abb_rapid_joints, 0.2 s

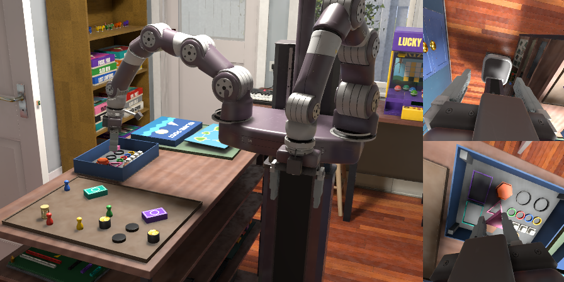R joints 97 54 13 77 7 31 -45, 10 -682 88, 5 -9 -99, -85 -52 0, 35. L joints -14 16 24 107 0 34 14, 399 104 214, 0 0 -100, 0 -100 0, 94. Torso joints 797. Base. Camera 1451 322 738, -87 -36 -34, -39 92 2
T_ROB_R: MoveAbsJ [97.4,54.5,13.0,76.7,7.2,31.3,-44.7], vmax, fine, tool0;
T_ROB_R: g_MoveTo 34.7;
T_ROB_L: MoveAbsJ [-13.6,15.5,24.3,106.5,0.1,33.8,13.5], vmax, fine, tool0;
T_ROB_L: g_MoveTo 94.0;
Set_torso [796.7];
Set_base [0.0,0.0,0.0];

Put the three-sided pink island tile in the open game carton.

T_ROB_R: MoveAbsJ [97.6,55.0,13.2,76.3,6.9,30.6,-44.8], vmax, fine, tool0;
T_ROB_R: g_MoveTo 0.0;
